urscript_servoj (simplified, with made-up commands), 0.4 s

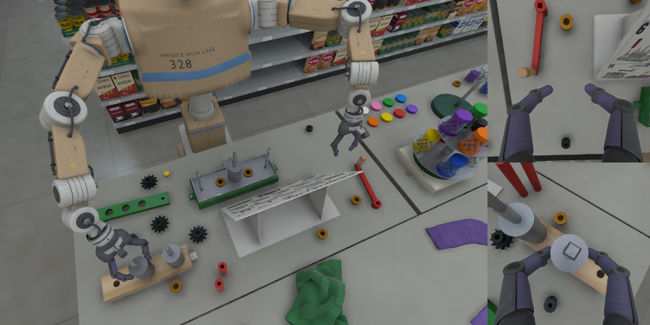R joints 89 29 -131 40 -23 32 -173, 635 -359 119, 44 28 -85, 53 -85 0, 48, tips 0 -32 145, 0 33 146. L joints 106 52 -124 84 -57 3 -145, 485 442 147, 26 1 -97, 4 -100 0, 51, tips 0 34 146, 0 -34 147. Torso joints 593. Base. Camera 882 -147 944, -50 22 -84, 35 94 3
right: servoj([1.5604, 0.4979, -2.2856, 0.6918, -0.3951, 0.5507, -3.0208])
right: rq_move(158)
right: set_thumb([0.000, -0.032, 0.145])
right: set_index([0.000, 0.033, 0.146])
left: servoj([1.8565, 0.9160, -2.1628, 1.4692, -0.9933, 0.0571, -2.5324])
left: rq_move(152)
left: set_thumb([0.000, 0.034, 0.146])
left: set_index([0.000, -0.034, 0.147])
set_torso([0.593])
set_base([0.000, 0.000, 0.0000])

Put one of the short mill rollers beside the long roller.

right: servoj([1.6122, 0.5272, -2.2851, 0.7582, -0.4186, 0.5324, -3.0227])
right: rq_move(188)
right: set_thumb([0.000, 0.003, 0.132])
right: set_index([0.000, -0.016, 0.122])
left: servoj([1.8561, 0.9190, -2.1630, 1.4726, -0.9920, 0.0548, -2.5321])
left: set_index([0.000, -0.034, 0.146])
set_base([0.000, 0.000, 0.0001])
